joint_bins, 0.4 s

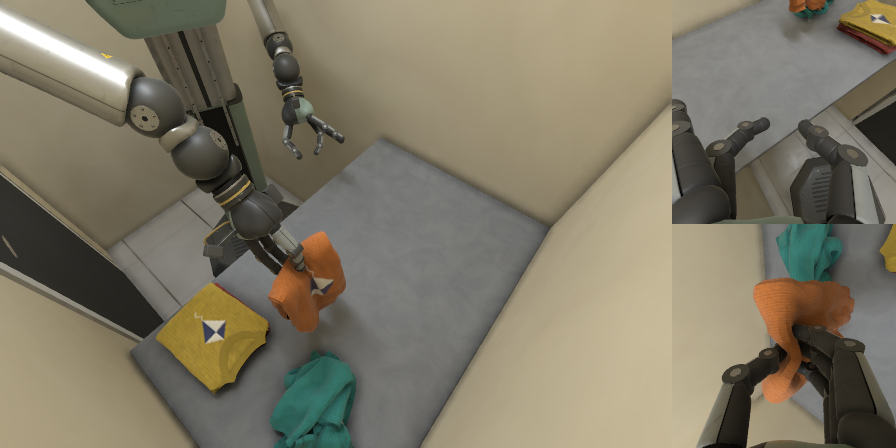R joints 101 8 -125 81 -29 -12 -47, 704 66 289, 55 34 -76, -65 -41 -64, 7, tips 0 -4 144, 23 17 145, 0 21 147, -23 13 146. L joints -61 2 1 136 -5 -25 81, 303 220 154, 77 -8 -64, -20 -97 -13, 32, tips 0 26 145, 23 -102 129, 0 -24 146, -23 -103 129. Torso joints 906. Base. Camera 975 35 785, -53 21 -82, 39 92 -2

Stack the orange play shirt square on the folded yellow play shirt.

127 132 126 130 135 126 122 0 128 128 128 128 128 128 128 128 128 128 128 128 128 128 128 128 128 128 128 66 128 128 128 128 128 128 128 128 128 128 128 128 128 128 128 128
